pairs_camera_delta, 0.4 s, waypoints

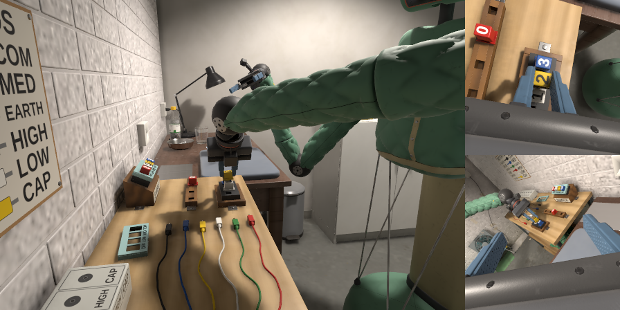R 44 -290 1206, -43 45 -78, -78 26 57, 110. L -14 46 819, -5 65 76, 99 -6 11, 23. Base. Camera 320, -2 -97 -25

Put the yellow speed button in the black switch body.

R: position x=+0 y=+0 z=+0 rotation rx=+0.0 ry=+0.0 rz=+0.1 | L: position x=-1 y=+11 z=+3 rotation rx=-0.2 ry=-0.1 rz=-0.2 grip=-23 | base forward=+0 left=+0 turn_left=+0.0
